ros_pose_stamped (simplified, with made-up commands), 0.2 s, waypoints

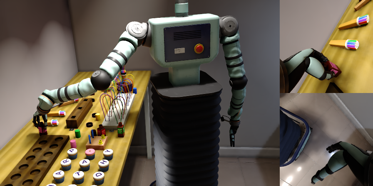R 55 -335 555, -67 24 -70, 64 -27 -71, 81, tips 13 -10 103, 18 89 104, 3 90 105. L -11 752 870, 0 0 -100, -64 -77 0, 27, tips 12 -19 105, 17 -58 106, 3 -58 105. Base. Camera -1483 450 1588, 92 -13 -37, -17 -98 -6
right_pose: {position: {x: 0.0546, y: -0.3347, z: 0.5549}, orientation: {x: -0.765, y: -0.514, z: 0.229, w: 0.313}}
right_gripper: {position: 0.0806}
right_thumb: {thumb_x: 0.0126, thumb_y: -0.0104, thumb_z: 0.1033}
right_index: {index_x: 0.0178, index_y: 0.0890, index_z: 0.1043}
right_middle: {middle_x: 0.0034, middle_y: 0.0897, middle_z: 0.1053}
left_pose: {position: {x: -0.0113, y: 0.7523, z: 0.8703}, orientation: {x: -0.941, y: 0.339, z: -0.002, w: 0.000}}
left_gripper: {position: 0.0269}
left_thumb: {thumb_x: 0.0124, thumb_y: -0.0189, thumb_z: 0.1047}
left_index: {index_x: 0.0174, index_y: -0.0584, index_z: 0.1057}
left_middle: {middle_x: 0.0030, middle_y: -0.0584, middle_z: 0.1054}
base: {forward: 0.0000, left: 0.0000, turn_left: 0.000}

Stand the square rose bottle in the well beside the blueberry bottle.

right_pose: {position: {x: 0.0553, y: -0.3348, z: 0.5548}, orientation: {x: -0.767, y: -0.516, z: 0.223, w: 0.309}}
right_thumb: {thumb_x: 0.0126, thumb_y: -0.0103, thumb_z: 0.1033}
right_middle: {middle_x: 0.0034, middle_y: 0.0896, middle_z: 0.1053}
left_pose: {position: {x: -0.0107, y: 0.7517, z: 0.8715}, orientation: {x: -0.941, y: 0.339, z: -0.002, w: 0.000}}
left_gripper: {position: 0.0119}
left_thumb: {thumb_x: 0.0134, thumb_y: -0.0209, thumb_z: 0.1037}
left_index: {index_x: 0.0174, index_y: -0.0554, index_z: 0.1055}
left_middle: {middle_x: 0.0031, middle_y: -0.0581, middle_z: 0.1051}
base: {forward: -0.0009, left: 0.0002, turn_left: 0.001}
